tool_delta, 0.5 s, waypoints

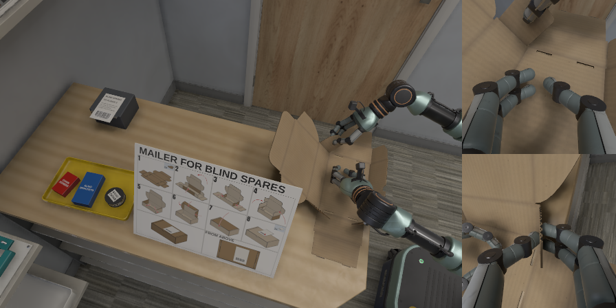R 360 850 593, -66 71 -24, -3 30 95, 0, tips 0 -5 143, 12 10 144, -12 9 145. L 374 881 492, -2 59 80, 100 3 0, 9, tips 0 14 145, 12 -13 146, -12 -11 145. Base. Camera 905, 1 84 53, 100 -1 0

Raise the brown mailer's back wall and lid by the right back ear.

R474497496494514474500t500515492i500488495m500485493 L474504516497496497514t500500500i500500500m500474508 B500500500
